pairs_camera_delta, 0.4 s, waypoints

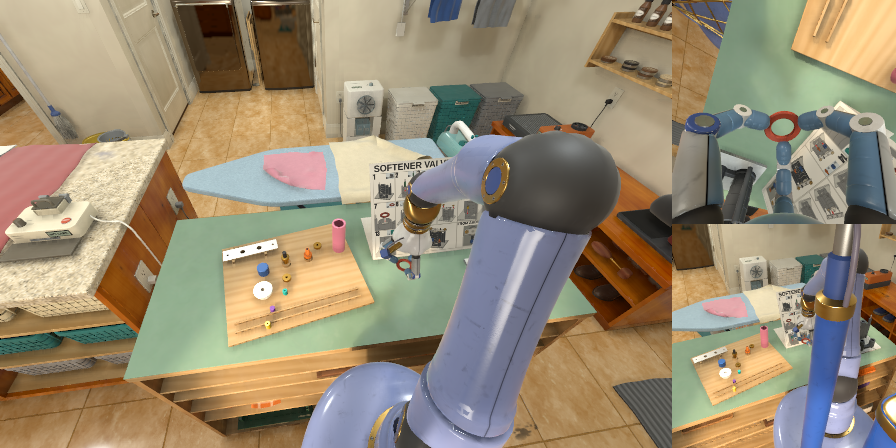R 178 107 758, -1 70 72, -14 -71 69, 34, tips 0 -26 132, 22 13 132, -21 12 132. Base. Camera 749, 0 -69 -72

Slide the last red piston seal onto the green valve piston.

position x=+140 y=-47 z=+3 rotation rx=+0.3 ry=+3.6 rz=+3.5 grip=-3 thumb thumb_x=+0 thumb_y=+1 thumb_z=-1 index index_x=-1 index_y=-1 index_z=+0 middle middle_x=+1 middle_y=-1 middle_z=-1
